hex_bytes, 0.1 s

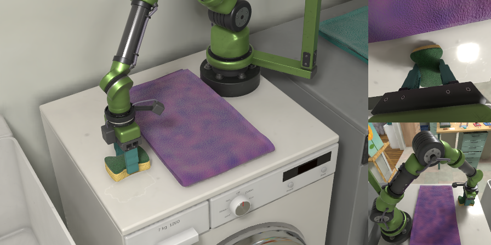R -183 944 1104, 0 100 -1, 49 -1 -87, 47. Camera 966, -3 60 80, 100 5 0

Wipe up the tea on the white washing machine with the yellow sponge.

7FA8F07FF800800800857
